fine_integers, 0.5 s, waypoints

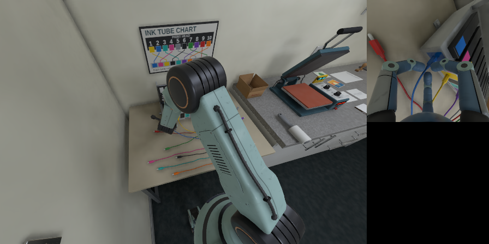R 578 161 894, 67 -7 -74, 28 -90 33, 14, tips 0 -15 132, 13 8 133, -13 7 132. Base. Head -14 52. Camera 43 191 1556, 60 -15 -78, -25 -97 0
57783,16058,89393,26826,5664,10099,1372,0,-1471,13221,1277,754,13255,-1310,739,13221,0,0,0,-2509,8991

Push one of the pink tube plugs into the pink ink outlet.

54113,17414,93188,26771,7999,10450,2793,0,-2184,13228,1932,1143,13251,-1908,1122,13220,7,0,0,-2514,8990
